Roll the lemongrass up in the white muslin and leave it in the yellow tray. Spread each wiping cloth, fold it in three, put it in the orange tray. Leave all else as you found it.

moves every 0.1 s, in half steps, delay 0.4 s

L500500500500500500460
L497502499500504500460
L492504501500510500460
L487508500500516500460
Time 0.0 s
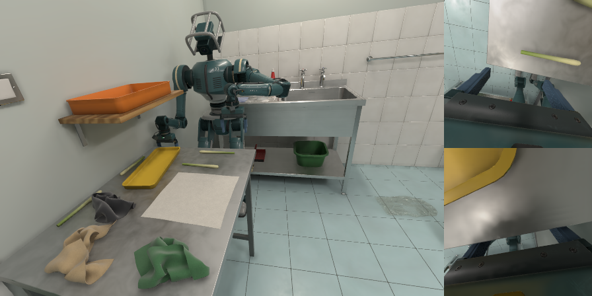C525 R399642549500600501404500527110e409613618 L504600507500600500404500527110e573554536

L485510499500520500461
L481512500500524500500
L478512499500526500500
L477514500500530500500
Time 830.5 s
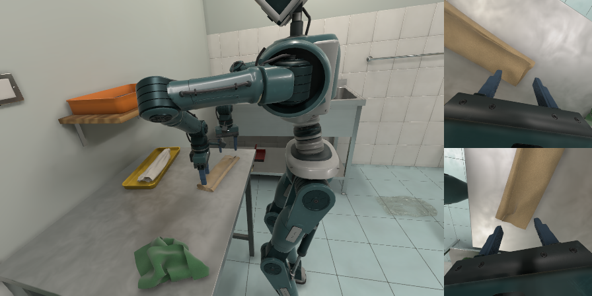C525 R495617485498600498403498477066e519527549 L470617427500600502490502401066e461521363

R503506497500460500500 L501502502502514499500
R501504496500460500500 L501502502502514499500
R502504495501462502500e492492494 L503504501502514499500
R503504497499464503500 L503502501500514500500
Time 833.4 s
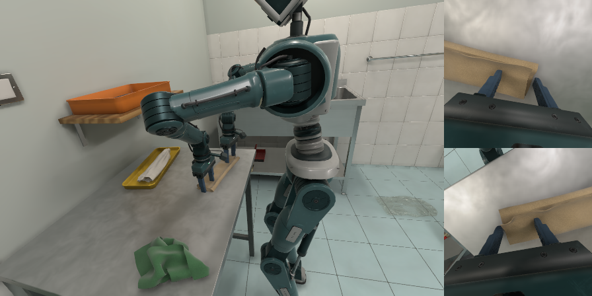C525 R497628482497600495455494411066e516531546 L471627428502600505460505409066e461530364

L500506500
R500506500
L500506500
hold
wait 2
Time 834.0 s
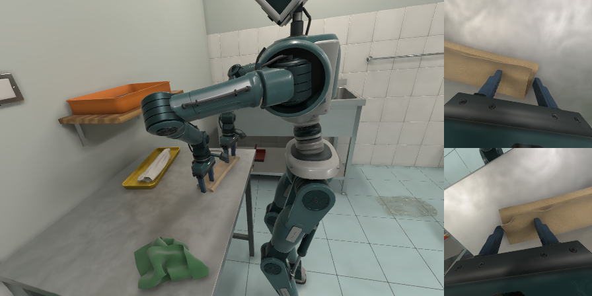C525 R497628482497600495455495411066e515531545 L471627428502600504460505409066e461530364

hold
R499504498498500501492 L501504502502500499492
R499504496 L503504503
R495504491 L505504509
R494504489498500501492 L505504509502500499492
R494504487 L506504511
R495502491498500501492 L504504507501500497492
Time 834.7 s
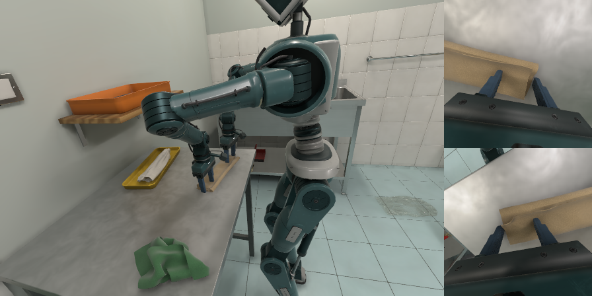C525 R497628482498600496455495411058e515531545 L471628428502600504460505409059e461530364

R495502491 L504504507
R496504493498500501492 L502504506500500500492
R496504493 L503504508
R496504493501500502492 L502504506500498500492
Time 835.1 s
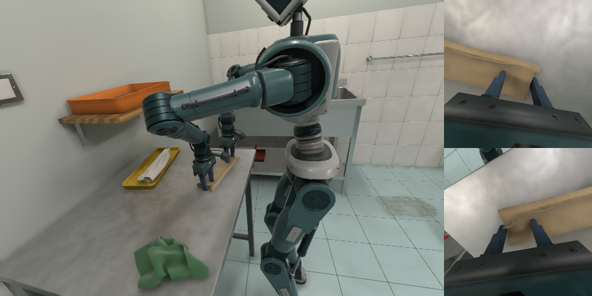C525 R496628480498600495455495411043e514532544 L472628430502600505460505409044e461530366

R496504493 L502504506
R498504494500500500492 L501506504500500500492
R498504494 L502504506
R497506497501502497492 L502504506498500501492
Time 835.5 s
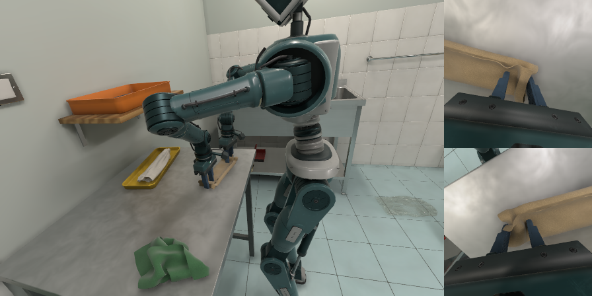C525 R495628479497600495455494411029e513532543 L473627432503600505460506409029e461531367

R496506495 L502506506
R498504494502500499493 L504506505500500500493
R498504494 L504504505
R496506495500500500497 L504504507500500500495
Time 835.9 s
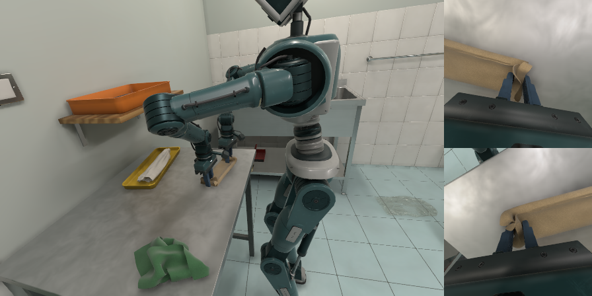C525 R495628477497600495455494411015e512532542 L473627433502600505460506409016e461531368

hold
R499504498500500500497 L501504502498500501497
hold
L500504500499500498497
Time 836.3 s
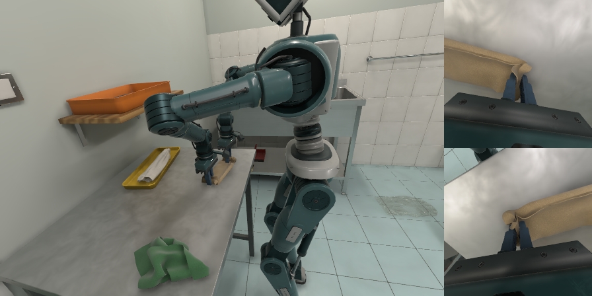C525 R494628476497600495455494411006e511533541 L474627434502600506460506409007e461531369

hold
hold
R501506502
hold
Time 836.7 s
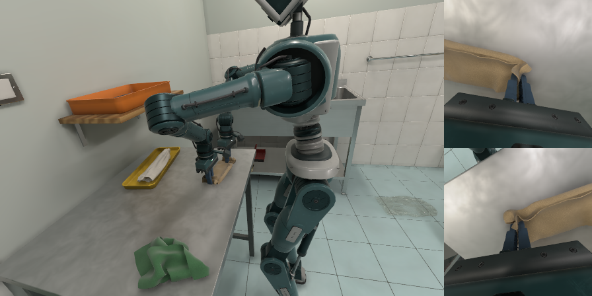C525 R494628476497600495455494411004e511533541 L474627434502600505460506409006e461531369

hold
R501500502 L500498500
R501494502 L499492498498502501500
R501486502501498497500 L499486498499504503500
R502478499 L499480498
R500474500499498498500 L498476501500502500500
